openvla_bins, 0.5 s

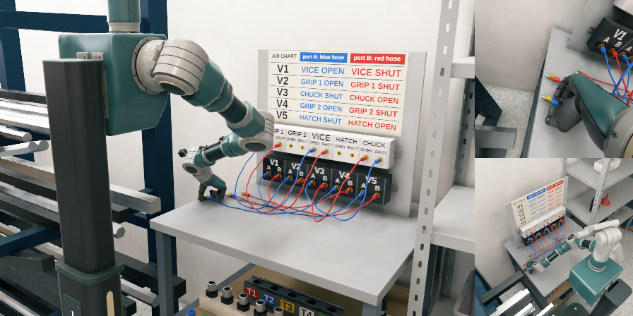R -103 155 1628, -19 87 46, 78 -16 61, 11, tips 17 29 106, 18 65 107, 7 43 74, -10 40 66, -21 39 60. Base. Camera 562, 0 -97 -26

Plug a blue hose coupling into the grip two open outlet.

128 128 128 128 128 128 6 129 132 127 129 121 129 128 128 128 128 128 128 128 128 128 128 128 128
